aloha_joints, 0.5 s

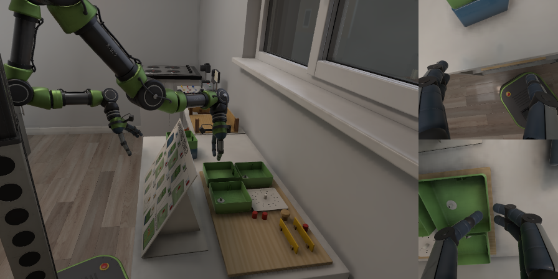R joints -9 31 52 -34 -105 -60, 610 -201 975, 0 0 -100, 40 91 0, 17, tips 0 -18 146, 12 16 146, -12 16 147. L joints 2 -26 110 40 -87 33, 360 132 947, 51 -19 -84, -60 -77 -19, 126, tips 0 75 145, 12 -74 147, -12 -74 147. Torso joints 834. Base. Camera -21 -1022 1513, 53 74 -41, 83 -56 5
[0.036, -0.448, 1.916, 0.697, -1.514, 0.568, 1.00, 0.000, 0.075, 0.145, 0.012, -0.074, 0.147, -0.012, -0.074, 0.147, -0.152, 0.544, 0.916, -0.598, -1.830, -1.048, 0.14, 0.000, -0.018, 0.146, 0.012, 0.016, 0.146, -0.012, 0.016, 0.147, 0.834, 0.000, 0.000, 0.000]

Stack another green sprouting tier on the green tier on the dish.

[0.036, -0.449, 1.917, 0.697, -1.514, 0.568, 1.00, 0.000, 0.075, 0.145, 0.012, -0.074, 0.147, -0.012, -0.074, 0.147, -0.152, 0.600, 0.694, -0.580, -1.692, -0.956, 0.00, 0.000, -0.006, 0.146, 0.012, 0.007, 0.147, -0.012, 0.005, 0.147, 0.834, 0.000, 0.000, 0.000]
